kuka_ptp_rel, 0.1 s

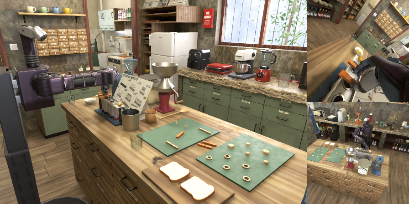R joints 91 10 -94 75 112 -54 -36, 503 131 1074, 1 0 -100, -5 100 0, 20, tips 13 23 105, 20 56 106, 6 55 106, -8 34 55, -18 32 49. Torso joints 755. Base. Camera -87 -1324 1537, 54 77 -33, 82 -58 -1

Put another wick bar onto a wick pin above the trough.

PTP_REL {A1 0.96, A2 0.01, A3 0.89, A4 -0.15, A5 0.42, A6 -1.25, A7 0.39}
SET_little({little_x -0.8, little_y 0.4, little_z 1.2})
